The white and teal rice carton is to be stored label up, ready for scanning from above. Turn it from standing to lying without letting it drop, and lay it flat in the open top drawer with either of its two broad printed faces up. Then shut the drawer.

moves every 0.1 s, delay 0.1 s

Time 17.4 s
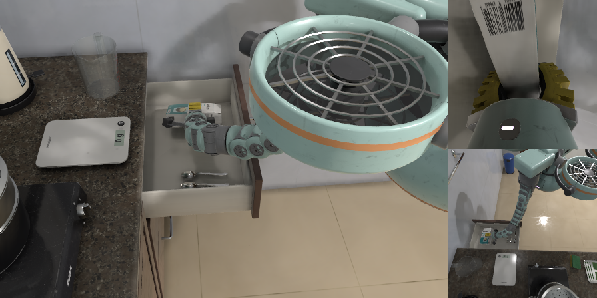C545 R476730517493545589496411545046e513692449

hold
hold
hold
hold
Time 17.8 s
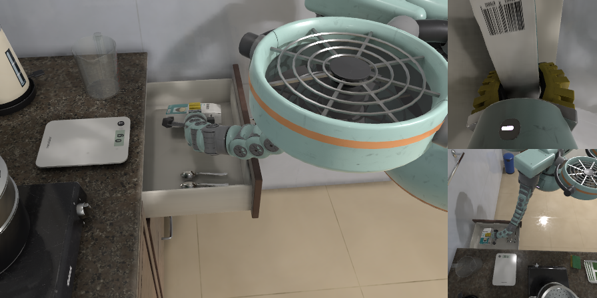C545 R476730517493545589496411545046e513692449

hold
hold
hold
hold
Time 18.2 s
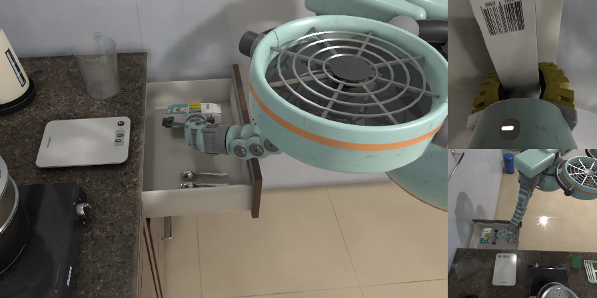C545 R476730517493545589496411545046e513692449

hold
R499501501
R499503501
R499504500
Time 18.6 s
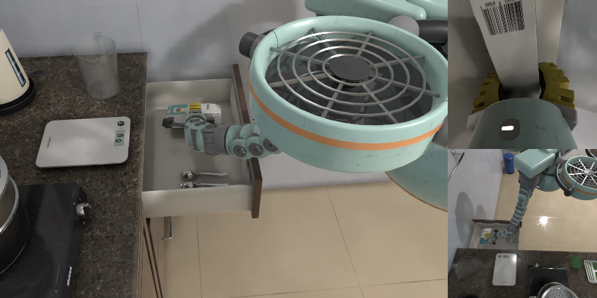C545 R476731517493545589496411545046e512692449

R500504500
R500504500
R499498500
hold
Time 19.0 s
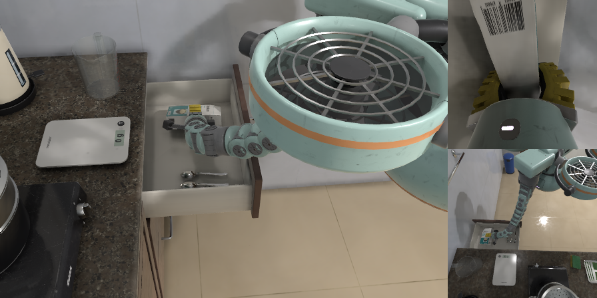C545 R476732517492544589497410544046e512692449

hold
hold
hold
hold
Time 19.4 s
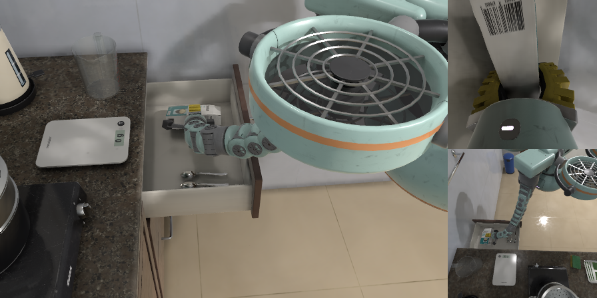C545 R476732517493545589497411545046e512692449

R500500501500500500510
R500500501500500500504
R500500500
hold
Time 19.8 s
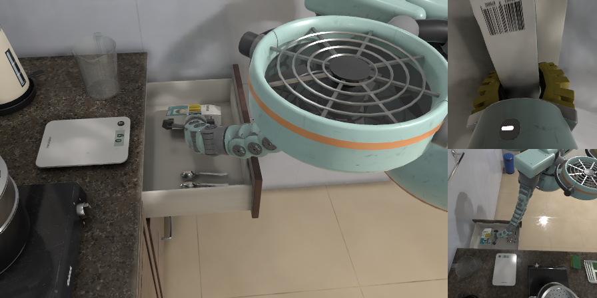C545 R476732517493545589497411545046e512692449

R500500499500500500515
hold
R500500497
R500500494
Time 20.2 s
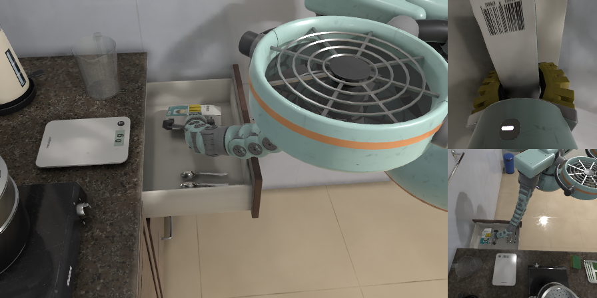C545 R476732517493545589497411545046e512692449

R500500490
R501500489
R501499490
R501499490
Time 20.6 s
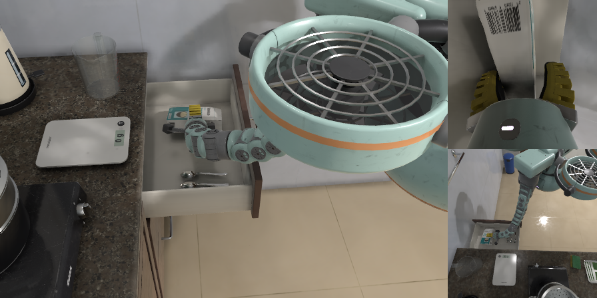C545 R477732512492545589497411545063e514693446

R500500490
R500500489
R500500489
R500499488
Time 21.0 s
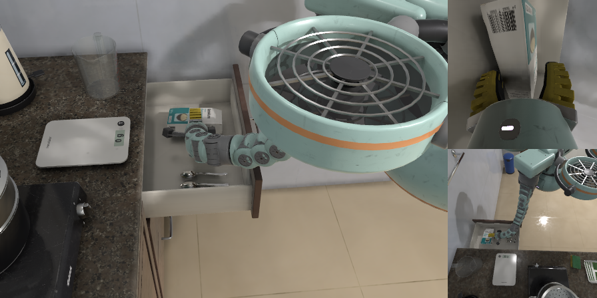C545 R477732508493545589497411545064e515694443

R500497489
R501498493
hold
hold
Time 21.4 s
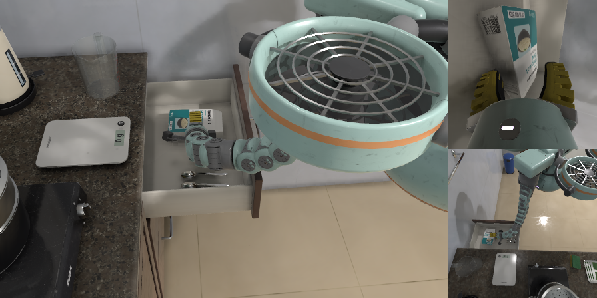C545 R477731504492545589497411545063e516695439

hold
hold
hold
hold
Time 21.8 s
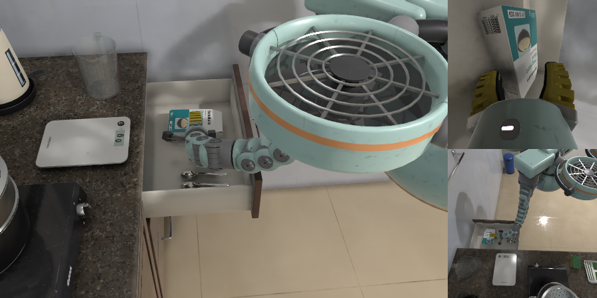C545 R477731504493545589497411545063e516695439

hold
hold
R500498500
R498486499500502499500
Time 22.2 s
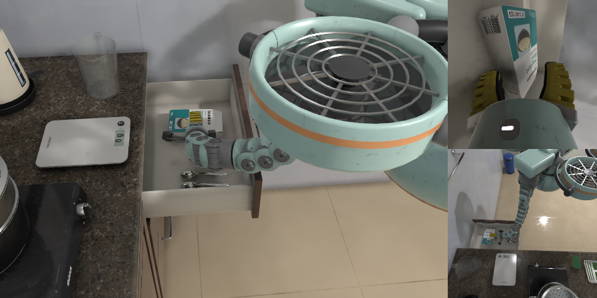C545 R477731504493545589497411545063e516695439

R497471498500504497500
R502455500498506495500
R512447503495509493460e488480493
R525450509492509492460e490479498
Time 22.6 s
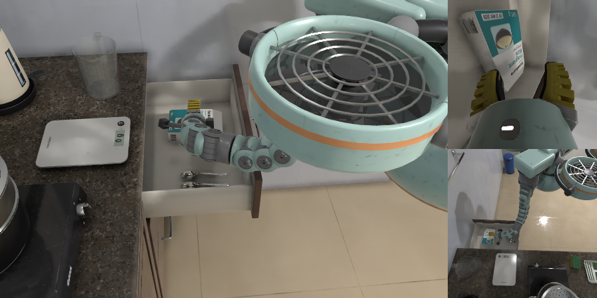C545 R478717503501547588495412547063e514691437

R536456515490508492460
R546463519489507493500
R551470521488506493500
R555478521487504495460
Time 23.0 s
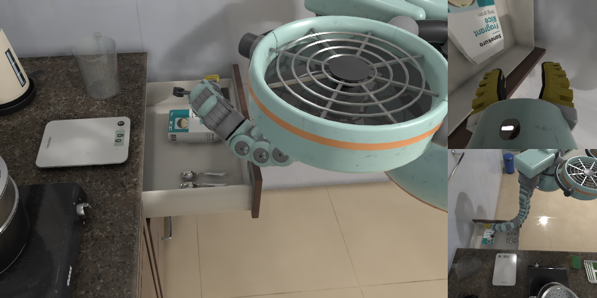C545 R495699510515560579492421561053e513683439

R557486519486502497460e511487524
R558502514485501499467e511489516
R556520508483500501500e514494514
R548537498481499505500e519501511
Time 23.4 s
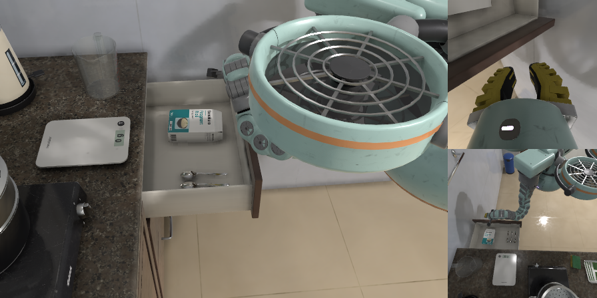C545 R519696517518575564492437577024e517678448

R538547488479498510500e522505508
R528550479479499513500e521507506
R521550473479500515500e520508504
R514545472481500516500e517508503
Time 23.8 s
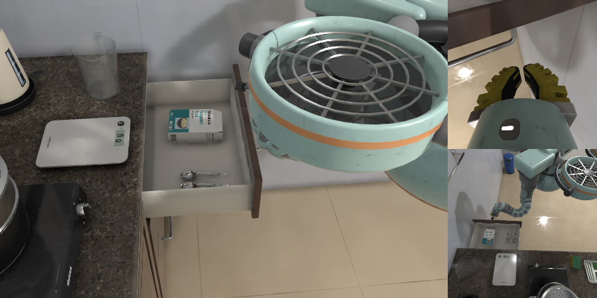C545 R533714512506591541496459591007e526680452

R508539473483500515500e514508503
R497527479488499513500e508505502
R485514488493499511500
R477506494497499509500
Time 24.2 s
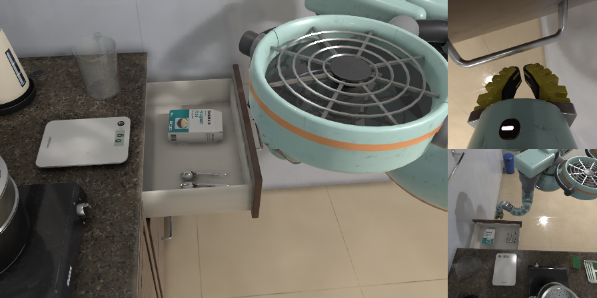C545 R536732501483597517502483599007e532683453

R472503496498499508500
R465503496498499509500
R454503496498498511500
R444502495499498512500
